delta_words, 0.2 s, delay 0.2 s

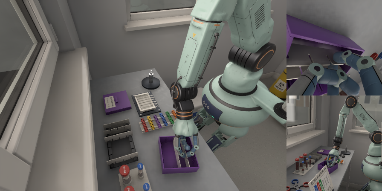R 165 552 244, 8 83 -55, 3 -56 -83, 13, tips 0 27 100, 7 3 145, -9 2 147. Base. Camera 595, 0 69 72, 100 1 0

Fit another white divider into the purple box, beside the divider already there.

R left 1 down 2 away 1 close 3i496500499m503501499
